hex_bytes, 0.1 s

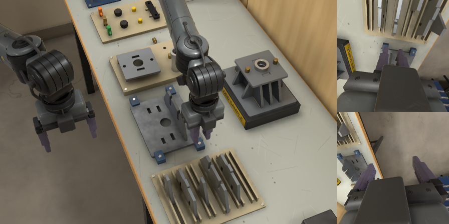R -224 824 593, 0 100 0, -93 0 -37, 94. L 78 949 690, 0 100 0, -93 0 -37, 24. Base. Camera 1070, 0 78 63, 100 1 0

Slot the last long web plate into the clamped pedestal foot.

8008008008008008000008F27FC813800800800BF9800800800
